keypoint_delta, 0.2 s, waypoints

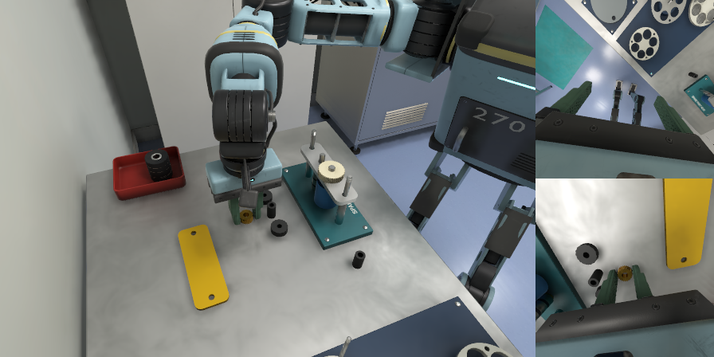R -35 475 386, 0 100 0, -94 0 -35, 27. L 366 274 159, 0 100 0, -78 0 63, 110. Base. Camera 491, 0 71 71, 100 -1 0

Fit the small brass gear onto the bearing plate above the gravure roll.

R500500500475499491525500510 B500500500
